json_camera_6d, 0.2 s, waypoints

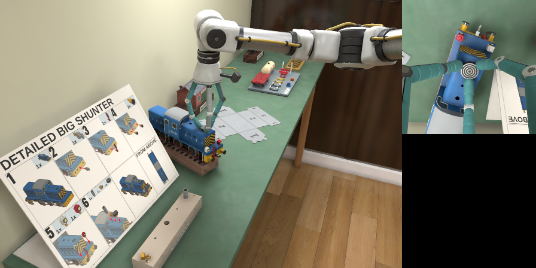R 13 -23 1061, -3 86 52, -79 29 -53, 22, tips 0 -17 199, 16 9 199, -15 9 200. Base. Camera 676, 1 -86 -51
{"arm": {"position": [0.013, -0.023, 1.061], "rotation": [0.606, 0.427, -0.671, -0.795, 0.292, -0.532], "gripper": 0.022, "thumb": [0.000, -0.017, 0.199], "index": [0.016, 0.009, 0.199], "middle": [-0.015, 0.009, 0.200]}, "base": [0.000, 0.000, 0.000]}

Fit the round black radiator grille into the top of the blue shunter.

{"arm": {"position": [0.013, -0.021, 1.062], "rotation": [0.606, 0.427, -0.671, -0.795, 0.292, -0.532], "gripper": 0.007, "thumb": [0.000, -0.012, 0.198], "index": [0.010, 0.006, 0.197], "middle": [-0.008, 0.005, 0.197]}, "base": [0.000, 0.000, 0.000]}
